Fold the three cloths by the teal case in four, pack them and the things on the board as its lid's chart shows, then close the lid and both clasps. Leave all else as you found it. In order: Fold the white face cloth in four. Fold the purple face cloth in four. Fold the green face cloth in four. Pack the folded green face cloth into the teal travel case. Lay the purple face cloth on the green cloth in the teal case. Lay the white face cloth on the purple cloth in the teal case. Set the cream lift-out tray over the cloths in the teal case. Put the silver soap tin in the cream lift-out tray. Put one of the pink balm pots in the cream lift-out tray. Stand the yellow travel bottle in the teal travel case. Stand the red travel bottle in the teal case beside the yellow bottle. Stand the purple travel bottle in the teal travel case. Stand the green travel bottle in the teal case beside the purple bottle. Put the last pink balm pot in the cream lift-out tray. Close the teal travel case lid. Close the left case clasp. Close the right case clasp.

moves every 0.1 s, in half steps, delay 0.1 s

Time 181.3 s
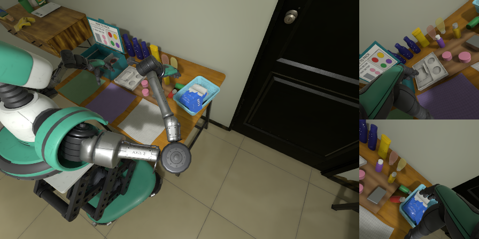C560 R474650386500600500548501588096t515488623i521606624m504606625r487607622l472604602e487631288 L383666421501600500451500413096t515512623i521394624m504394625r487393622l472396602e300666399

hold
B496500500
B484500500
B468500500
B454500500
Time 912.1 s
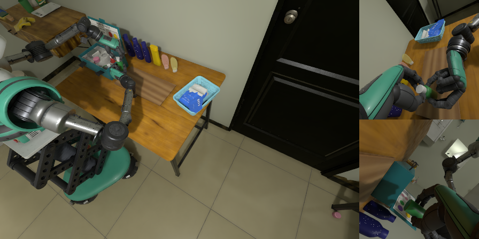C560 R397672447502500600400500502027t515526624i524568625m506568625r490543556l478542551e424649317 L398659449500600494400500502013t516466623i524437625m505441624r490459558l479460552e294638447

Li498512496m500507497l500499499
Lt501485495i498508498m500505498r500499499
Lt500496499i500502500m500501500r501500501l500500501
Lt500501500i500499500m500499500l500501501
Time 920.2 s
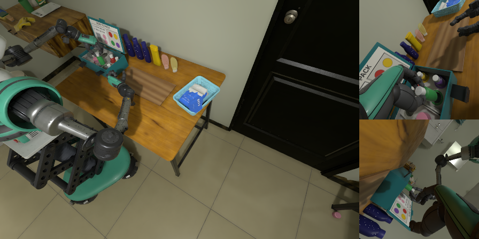C560 R397672432502501600400500502048t515515624i524578625m506578625r490540566l478539559e424641305 L356669475500600500403500477015t514469624i523440625m506440624r490457556l478458551e254645451

hold
hold
hold
L502500501
L502504501
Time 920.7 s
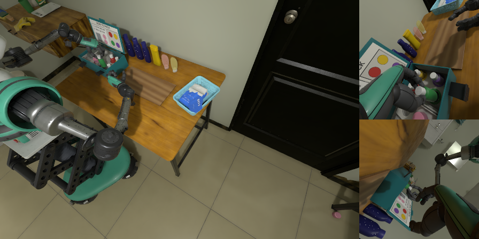C560 R397672432502500600400500502048t515515624i524578625m506578625r490540566l478539559e424641305 L356673475500600500403500477015t514469624i523440625m506440624r490457556l478458551e254647450

L502508501
L501512503
L501512503
L502510501
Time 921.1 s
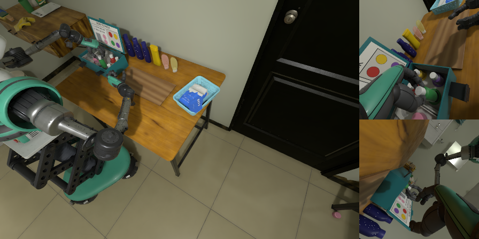C560 R397672432502500600400500502048t515515624i524578625m506578625r490540566l478539559e424641305 L357675475500600500403500477015t514469624i523440625m506440624r490457556l478458551e254647450

L500510500
L500510500
L500512500
L500512500
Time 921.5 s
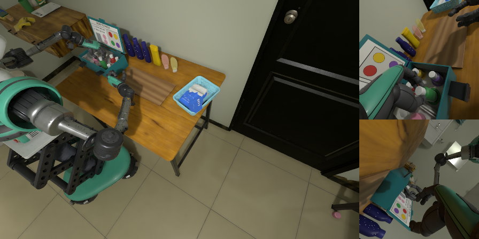C560 R397672432502500600400500502048t515515624i524578625m506578625r490540566l478539559e424641305 L357677475500600500403500477015t514469624i523440625m506440624r490457556l478458551e254648449

L500512500
L500510500
L501510498
L499510497
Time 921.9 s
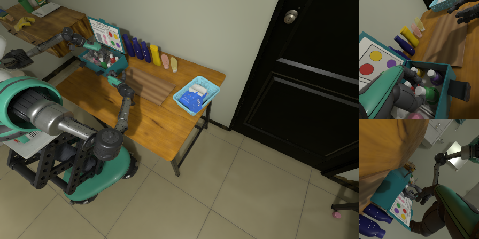C560 R397672432502500600400500502048t515515624i524578625m506578625r490540566l478539559e424641305 L357679475500600500403500477015t514469624i523440625m506440624r490457556l478458551e254649449

L498510499
L500510500
L500512500
L500512500
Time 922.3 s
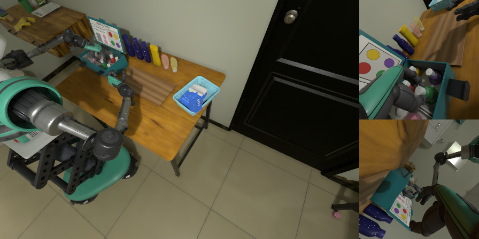C560 R397672432502500600400500502048t515515624i524578625m506578625r490540566l478539559e424641305 L357682475500600500403500477015t514469624i523440625m506440624r490457556l478458551e253650448

L497510501
L500510500
L500510500
L500510500
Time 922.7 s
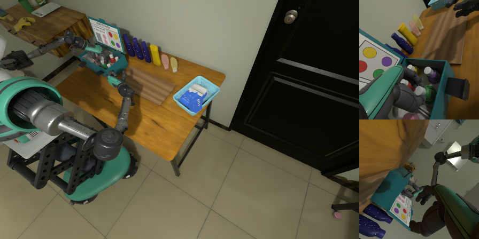C560 R397672432502500600400500502048t515515624i524578625m506578625r490540566l478539559e424641305 L357684475500600500403500477015t514469624i523440625m506440624r490457556l478458551e253651448

L500508500
L498506499
L500498500
L500498500
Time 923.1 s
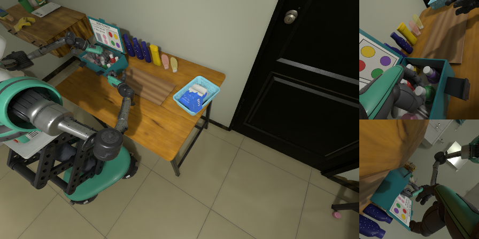C560 R397672432502500600400500502048t515515624i524578625m506578625r490540566l478539559e424641305 L357685475500600500403500477015t514470624i523440624m506440624r490457556l478458551e253651447

hold
hold
hold
hold
